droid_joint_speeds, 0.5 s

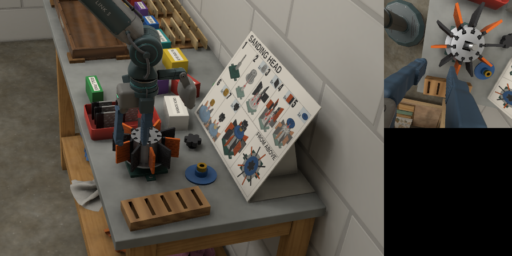R joints 10 44 93 0 43 82, 621 -110 133, 0 -1 -100, 100 -3 0, 46. Torso joints 281. Camera 291 -1296 993, 30 78 -55, 95 -31 8

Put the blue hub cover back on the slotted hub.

[0.07, 0.15, -0.28, 0.00, 0.14, -1.98, 0.49, 0.000]
